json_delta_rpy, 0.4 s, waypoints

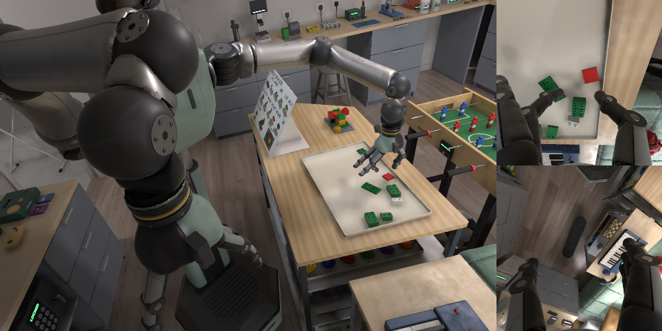R 632 -263 1284, 0 0 -100, 0 100 0, 126, tips 0 -75 145, 23 74 147, 0 74 147, -23 74 147. L 495 556 873, -1 -1 -100, 63 78 -1, 48, tips 0 33 145, 23 -102 129, 0 -32 147, -23 -98 133. Base. Camera 870 -324 1631, -65 47 -60, 68 71 -17

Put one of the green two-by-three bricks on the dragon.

{"right": {"position": {"x": 0.2, "y": -0.1, "z": -0.2}, "rotation": {"roll": 0.1, "pitch": 0.0, "yaw": 0.0}}, "left": {"position": {"x": 56.6, "y": -40.0, "z": -20.2}, "rotation": {"roll": 0.0, "pitch": 0.0, "yaw": -0.9}, "thumb": {"thumb_x": 0.0, "thumb_y": 0.4, "thumb_z": 0.1}, "index": {"index_x": 0.0, "index_y": 0.1, "index_z": 0.1}, "middle": {"middle_x": 0.0, "middle_y": 0.1, "middle_z": 0.2}, "ring": {"ring_x": 0.0, "ring_y": -3.9, "ring_z": -3.7}}}
